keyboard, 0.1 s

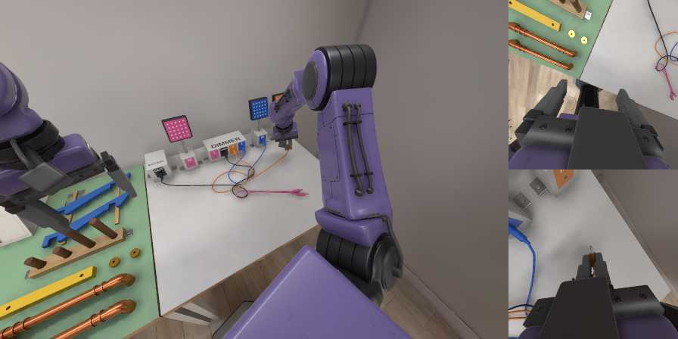R 156 484 624, 28 93 24, 96 -27 -6, 11. L -280 262 167, 0 100 0, 74 0 67, 94. Base. Head -42 46. Camera 1380, 0 71 70, 100 0 0

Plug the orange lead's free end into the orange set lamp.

R> d2 f7 w22 i1 q6 l2 x11
